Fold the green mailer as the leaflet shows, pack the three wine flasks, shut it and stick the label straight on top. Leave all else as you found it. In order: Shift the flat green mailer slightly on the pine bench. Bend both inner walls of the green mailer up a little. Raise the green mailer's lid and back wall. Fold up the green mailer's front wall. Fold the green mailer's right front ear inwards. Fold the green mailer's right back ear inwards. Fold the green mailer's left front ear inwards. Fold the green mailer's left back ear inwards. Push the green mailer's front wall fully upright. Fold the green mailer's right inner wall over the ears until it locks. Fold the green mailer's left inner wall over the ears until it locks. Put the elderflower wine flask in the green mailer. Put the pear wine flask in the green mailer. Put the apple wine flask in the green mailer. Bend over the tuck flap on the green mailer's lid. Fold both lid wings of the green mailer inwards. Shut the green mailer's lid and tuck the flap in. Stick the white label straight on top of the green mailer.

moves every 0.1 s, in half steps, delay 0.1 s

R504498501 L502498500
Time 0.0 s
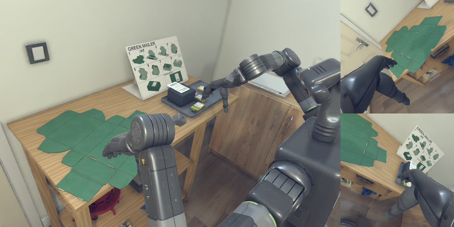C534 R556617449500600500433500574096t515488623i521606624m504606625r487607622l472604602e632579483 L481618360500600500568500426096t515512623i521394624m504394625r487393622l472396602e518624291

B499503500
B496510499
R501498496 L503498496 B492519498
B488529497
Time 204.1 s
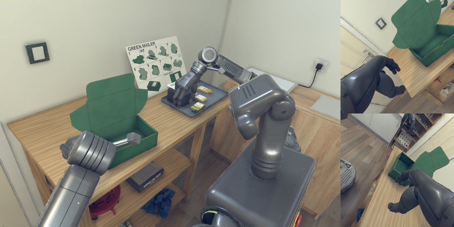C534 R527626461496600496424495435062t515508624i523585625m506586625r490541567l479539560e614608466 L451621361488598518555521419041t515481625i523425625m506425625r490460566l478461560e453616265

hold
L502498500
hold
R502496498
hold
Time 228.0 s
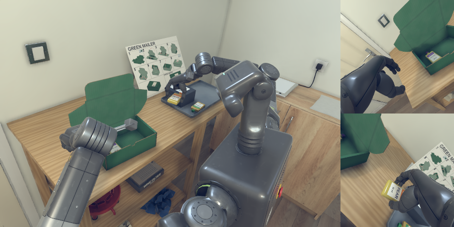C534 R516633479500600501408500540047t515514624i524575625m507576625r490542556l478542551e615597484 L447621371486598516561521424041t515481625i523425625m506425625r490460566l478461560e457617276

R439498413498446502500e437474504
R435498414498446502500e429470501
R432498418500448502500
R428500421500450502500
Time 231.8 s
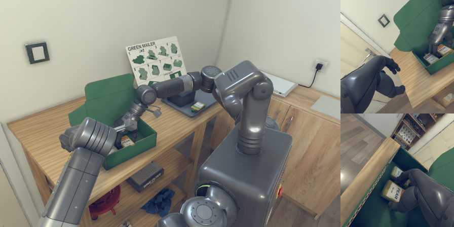C534 R467661428499600500424499435052t515510624i523577625m506576624r490542556l478542551e554605479 L447621371487598517561521424041t515481625i523425625m506425625r490460566l478461560e457616276

Rm500505501
Rm500505501
R504502501
R504500501493500505500t500501500
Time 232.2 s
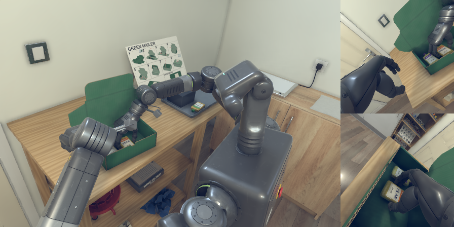C534 R467661428499600500424499435056t515509624i524580625m506579625r490542556l478542551e554605479 L446621371487598516561521424041t515481625i523425625m506425625r490460566l478461560e457616276

R506496503483500516500
R507492505478500525500
R508490503477500529500i500501500m500499500r500500501l500500501
R504492501480500523500r500499502
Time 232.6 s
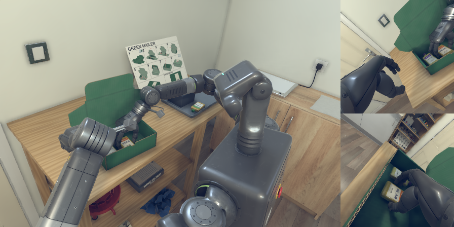C534 R467661428488599490425485435057t515509624i524580625m506582625r490542556l478542551e560610483 L446621371487598517561521424041t515481625i523425625m506425625r490460566l478461560e457616276

R497496495488500514500
R491500491t500502500m500499500r500500501l500499501
R490500488498500502500
R488502488e485496493
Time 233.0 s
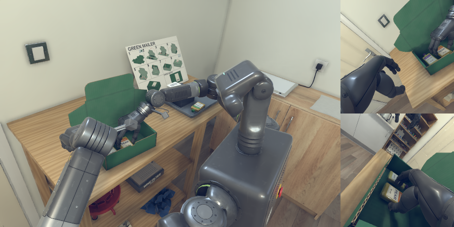C534 R466659427477595481428470438058t515508624i524581625m506581625r490541558l478542552e564616485 L447621371486598516561521424041t515481625i523425625m506425625r490460566l478461560e457616276

R490502488t500503500
R495490493502500498500
R502474500505500495500
R504470501505500495500t500501500
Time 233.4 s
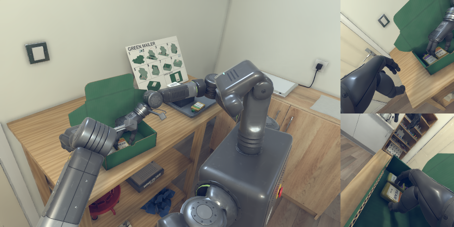C534 R464659425478596481428471438056t515510624i524581625m506581625r490541558l478541553e561615484 L446621371487598516561521424041t515481625i523425625m506425625r490460566l478461560e457616276

Rr500500502l501500502
Rr500499504l501498503
Rr500499504l501499502
Rt500501500m500501500r500499504l500500502
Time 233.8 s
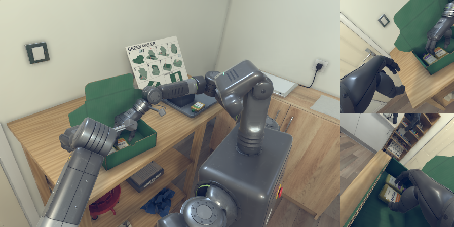C534 R464655425480597483427474437055t515511624i524581625m506581625r490541560l478540554e560612483 L446621371487598517561521424041t515481625i523425625m506425625r490460566l478461560e457616276

R502496500r500501503l500500502
R502486500503500496500t500497500i500504500m500504500r500500502
R500450498512500488500t500495500i500506500m500505500r500500502l500500502
R500414498520502479500e470416471
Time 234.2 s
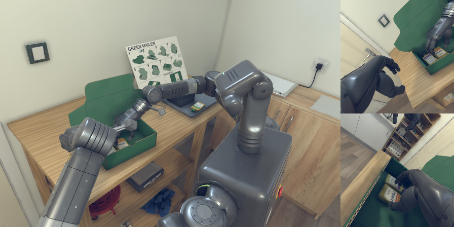C534 R464654425481597484427475437056t515511624i524582625m506582625r490541564l478540557e560611483 L446621371487598516561521424041t515481625i523425625m506425625r490460566l478461560e457616276

R511402506522502475500l500500502e477410468
R529416521520500477500e496428477
R552444541515500484500l501499501
R572474558508498491500
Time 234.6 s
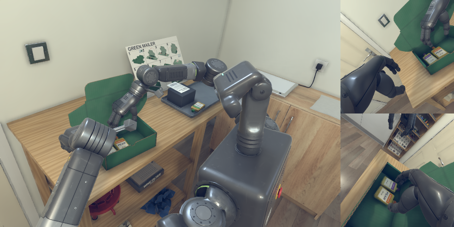C534 R467636428498600498424497435065t515507624i524586625m506586625r490540566l478540559e556594478 L446621371487598517561521424041t515481625i523425625m506425625r490460566l478461560e457617276

R583494566505498495500
R583498566503496494500
R579498563503496494500e573510524
R579498563503496494500e580508521
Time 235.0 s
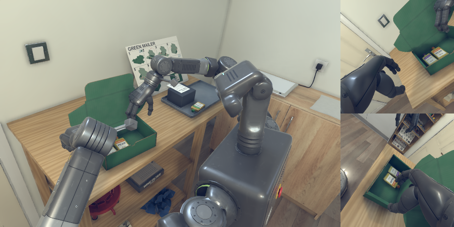C534 R484633441503600503425504434065t515507624i524587625m506586625r490540566l479539559e571594484 L447621371487598516561521424041t515481625i523425625m506425625r490460566l478461560e457617276

R579496565505496497500e576512516
R579498565505496495500e573518514
R576500567505496493500e565516509
R574496571505496493500e562510504
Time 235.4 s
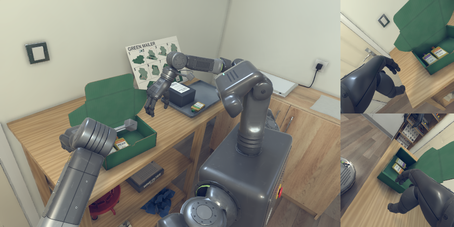C534 R501633455506600506427508432065t515507624i524587625m506586625r490540566l479539559e588597487 L447622371487598516561521424041t515481625i523425625m506425625r490460566l478461560e457617276

R572498570507496493500
R570498570509494493500
R569498572509494491500
R569498574508494491500
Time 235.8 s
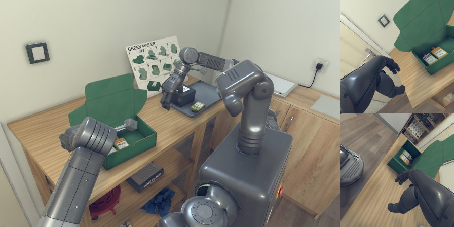C534 R517633471510599511430515430065t515507624i524587625m506586625r490540566l479539559e601600488 L447621371487598516561521424041t515481625i523425625m506425625r490460566l478461560e457616276

R567498574508494491500
R569498574509494491500e535504494
R569496574509494491500
R566498569509494491500
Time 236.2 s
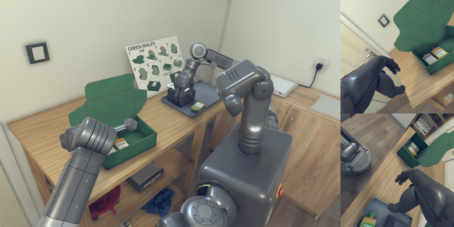C534 R532633487515597518434523428065t515507624i524587625m506586625r490540566l479539559e610603487 L447621371487598516561521424041t515481625i523425625m506425625r490460566l478461560e457616276

R560512564509494491500
R552528555507496493500
R535548536505496495500
R519556519
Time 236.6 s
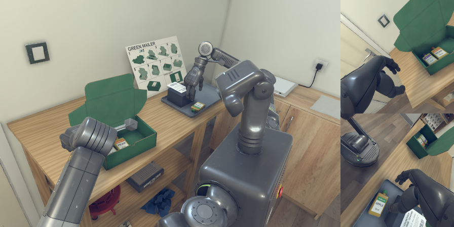C534 R546636502520595524439531427065t515507624i524587625m506586625r490540566l479539559e616606486 L447621371486598516561521424041t515481625i523425625m506425625r490460566l478461560e457616276

R507534505
R502508498
hold
R500498498
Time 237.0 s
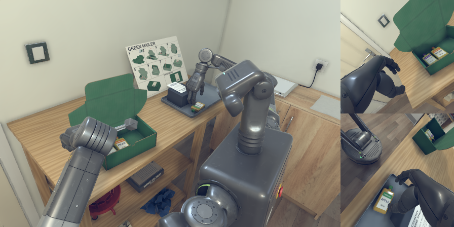C534 R548644505521595525440532427065t515507624i524587625m506586625r490540566l479539559e619609486 L447621371486598516561521424041t515481625i523425625m506425625r490460566l478461560e457616276

hold
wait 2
R500498500
hold
hold
